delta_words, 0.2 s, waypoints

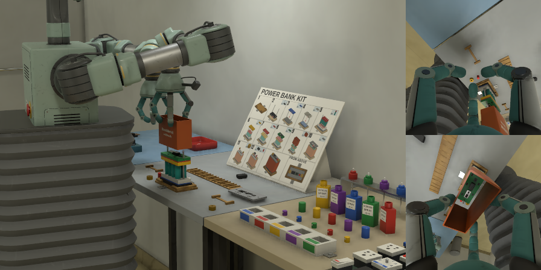R -99 370 2030, 1 100 1, -86 1 -52, 65, tips 0 -44 144, 33 20 143, -33 20 142. L -168 419 2252, 0 100 0, 86 0 51, 31, tips 0 24 132, 20 -12 132, -20 -12 132. Base. Camera 577, 0 20 98, 100 1 0

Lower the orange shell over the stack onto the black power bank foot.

R left 1 down 14 close 15t500509498i498493499m502493499 L right 0 open 1t500501500i500500500m500500500 B500500500
